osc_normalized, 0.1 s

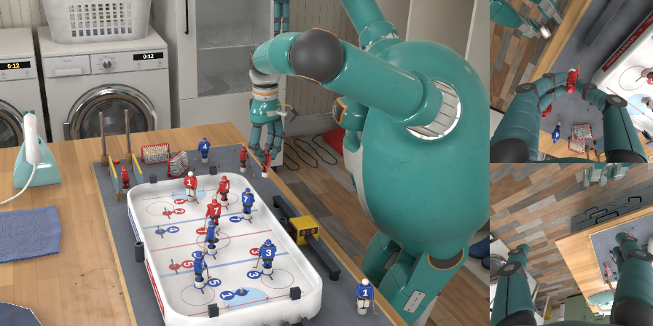R 310 -310 313, 1 0 -100, 0 100 0, 126, tips 0 -75 146, 12 74 147, -12 74 147. L 363 90 115, -3 -3 -100, 64 77 -4, 9, tips 0 13 145, 12 -13 146, -12 -14 146. Base. Camera 441 1407 718, -2 -90 -43, -100 2 1

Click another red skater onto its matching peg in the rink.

[0.000, 0.000, 0.000, 0.000, 0.000, 0.000, -1.00, 0.000, 0.000, 0.000, 0.000, 0.000, 0.000, 0.000, 0.000, 0.000, 0.026, 0.043, 0.135, -0.001, -0.001, -0.027, 1.00, 0.000, 0.000, 0.000, 0.000, 0.000, 0.000, 0.000, 0.000, 0.000, 0.000, 0.000, 0.000]
